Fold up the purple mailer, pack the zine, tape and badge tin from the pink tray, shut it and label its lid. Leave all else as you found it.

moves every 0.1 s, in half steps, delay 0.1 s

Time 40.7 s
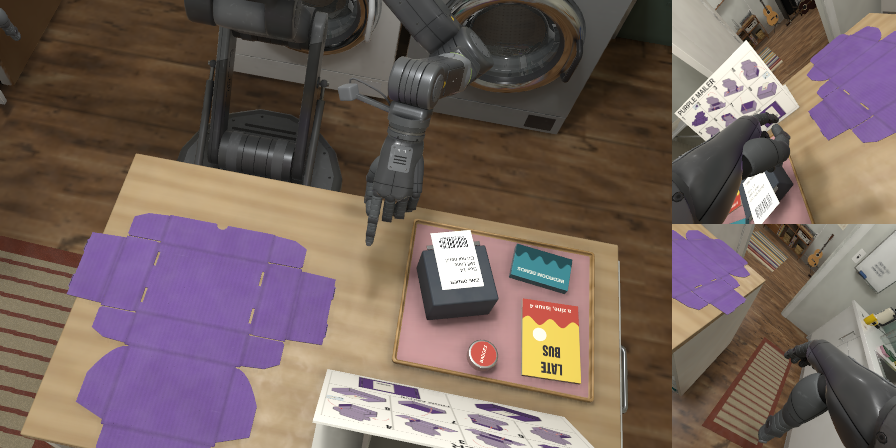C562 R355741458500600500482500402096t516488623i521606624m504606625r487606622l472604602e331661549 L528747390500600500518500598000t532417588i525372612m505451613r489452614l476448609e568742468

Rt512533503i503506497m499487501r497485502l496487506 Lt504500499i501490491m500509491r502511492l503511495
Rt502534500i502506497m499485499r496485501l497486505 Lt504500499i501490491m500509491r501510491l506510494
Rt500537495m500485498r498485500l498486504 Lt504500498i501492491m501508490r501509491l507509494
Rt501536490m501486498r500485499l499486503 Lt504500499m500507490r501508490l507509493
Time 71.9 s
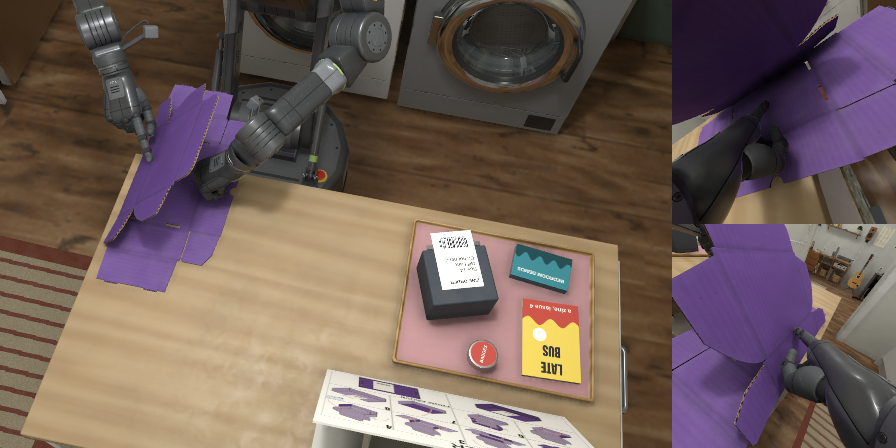C562 R414788456537593494504492400000t531583588i534643597m506541564r491538558l479537554e365756554 L452797425508600499600492501002t531421584i529350587m506459563r490462558l478463555e520744483

R483514500484502467500i490504496
R486514500484502467500i490505494
R487514498485502465500i490504494
R484514499487504467500i494504494
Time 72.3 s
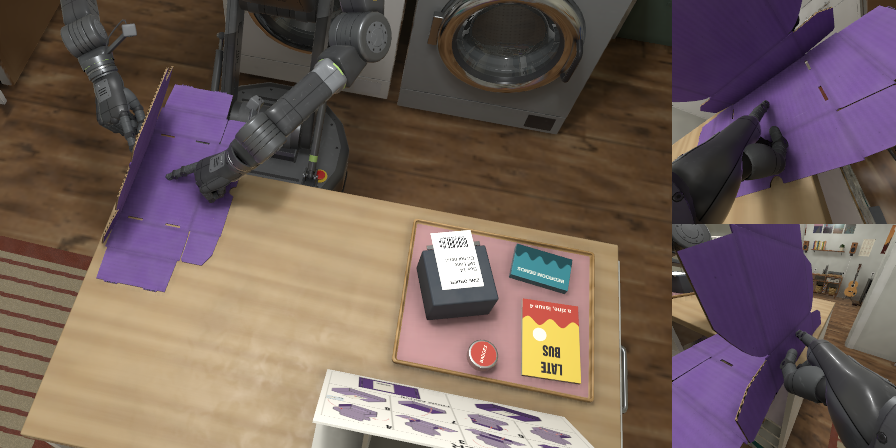C562 R412790456558580483498480402000t531583588i524644596m506541564r491538558l479537554e361754562 L452797425508600499600492501002t531421584i529350587m506459563r490462558l478463555e520744483

R482514498488506465500i501503495e505502513
R483510503492506473500i506498502e524516521
R486500517503500492500i507496505e487490515
R485488533514492515500e438454506
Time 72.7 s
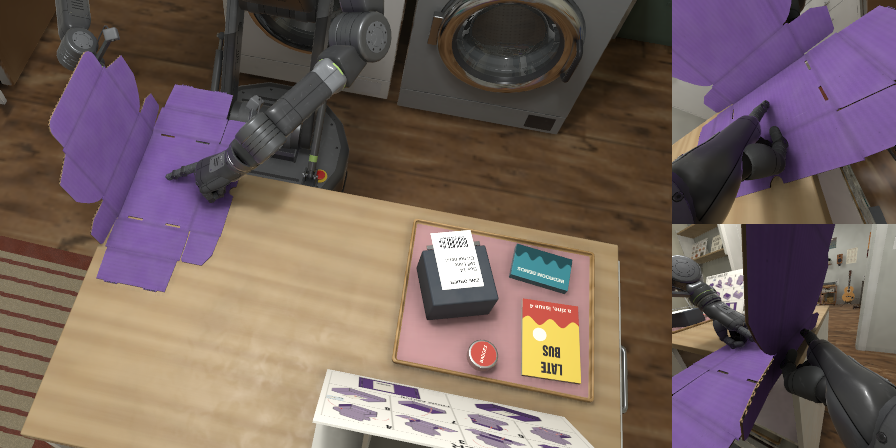C562 R409792456573563474490473404000t531583588i522647592m506541564r491538558l479537554e361753565 L452797425508600499600492501002t531421584i529350587m506459563r490462558l478463555e520744483

R482484541521490526500i504497504
R483484542522490527500
R483486542522490527500i501500501
R482486544522490527500
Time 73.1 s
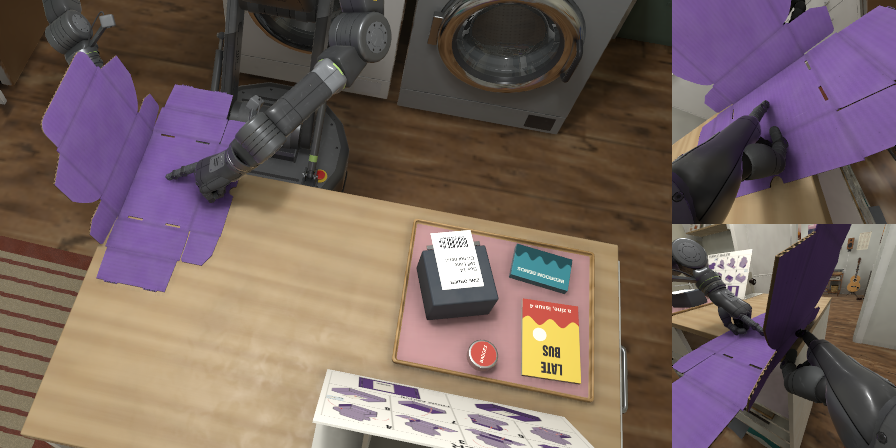C562 R405790464564575486498484401000t531583588i527643598m506541564r491538558l479537554e349744566 L452797425508600499600492501002t531421584i529350587m506459563r490462558l478463555e520744483

R483486546522490527500i499500499
R487488554521488526500i499501499
R494492569519488525500i500503496
R500496582517490521500
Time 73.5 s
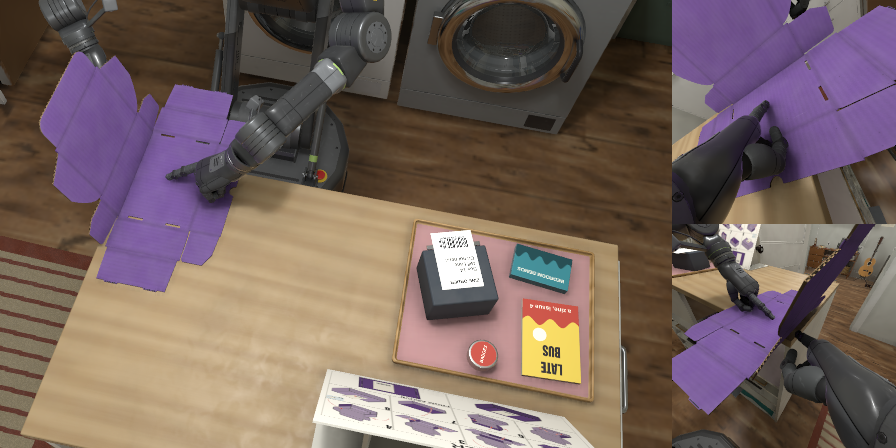C562 R401788475549587502507499400000t531583588i527642599m506541564r491538558l479537554e343737568 L452797425508600499600492501002t531421584i529350587m506459563r490462558l478463555e520744483

R510502592511494512500i500502497
R516504583505498506500
R515504549
Ri500503497
